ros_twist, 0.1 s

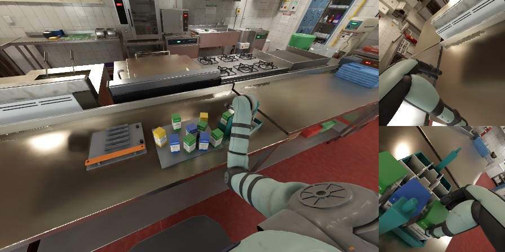R 442 -488 102, -2 1 -100, 22 -98 -1, 39, tips 13 16 107, 20 68 107, 3 68 108. L 420 504 335, 0 0 -100, -77 -64 0, 81, tips 13 10 103, 18 -89 104, 3 -90 105. Base. Head -22 41. Camera 109 -31 568, 65 -28 -71, -37 -93 3

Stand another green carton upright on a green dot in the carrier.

right_twist: {linear: {x: 0.000, y: 0.000, z: 0.000}, angular: {x: 0.00, y: 0.00, z: 0.00}}
right_gripper: {position: 0.024}
right_thumb: {thumb_x: 0.000, thumb_y: 0.000, thumb_z: 0.000}
right_index: {index_x: 0.000, index_y: 0.000, index_z: 0.000}
right_middle: {middle_x: 0.000, middle_y: 0.000, middle_z: 0.000}
left_twist: {linear: {x: 0.000, y: 0.000, z: 0.000}, angular: {x: 0.00, y: 0.00, z: 0.00}}
left_gripper: {position: 0.081}
left_thumb: {thumb_x: 0.000, thumb_y: 0.000, thumb_z: 0.000}
left_index: {index_x: 0.000, index_y: 0.000, index_z: 0.000}
left_middle: {middle_x: 0.000, middle_y: 0.000, middle_z: 0.000}
cmd_vel: {linear: {x: 0.000, y: 0.000}, angular: {z: 0.00}}
head: {pan: 0.00, tilt: 0.00}
